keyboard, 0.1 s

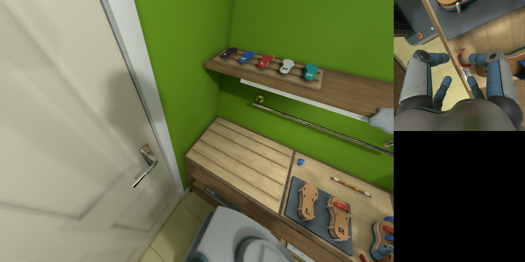R 672 679 -87, -10 99 2, 97 10 -21, 65, tips 0 -43 158, 41 0 158, 0 41 158, -41 0 158. Base. Camera 1496, 0 77 64, 100 0 0

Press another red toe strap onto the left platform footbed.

> r3 w1 i3 q2 l2 z27
